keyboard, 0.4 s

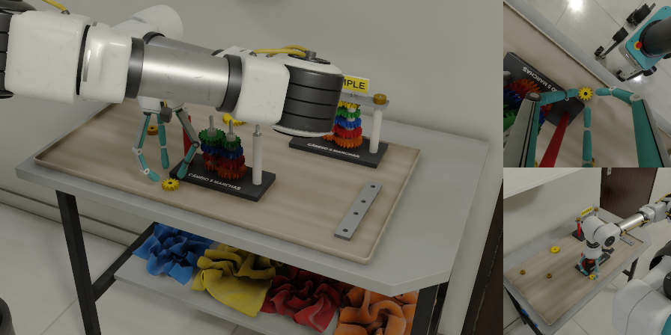R -165 693 1031, 0 100 0, -96 0 29, 40, tips 0 -27 200, 23 13 199, -23 13 199. Base. Camera 739, 0 55 83, 100 0 0

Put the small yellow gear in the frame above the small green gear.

> d1 f1 s1 x1
